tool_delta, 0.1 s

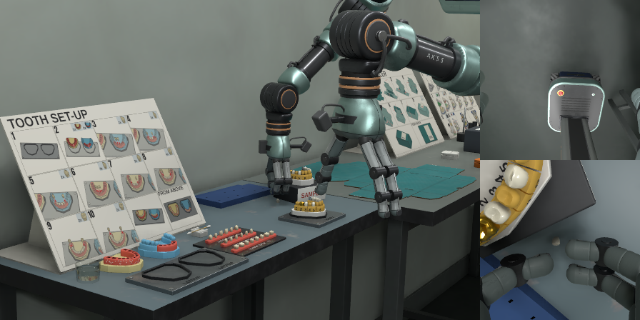R 97 450 1895, 0 100 0, 26 0 -97, 9, tips 0 -14 129, 12 12 131, -12 12 131. L 174 273 1149, 0 100 0, -56 0 83, 126, tips 0 75 145, 12 -74 147, -12 -74 147. Base. Camera 1293, 0 19 98, 100 -2 0

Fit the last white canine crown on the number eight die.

R500500507500500500501t500500500i500500500m500500500 L500500500500500500500 B500500500
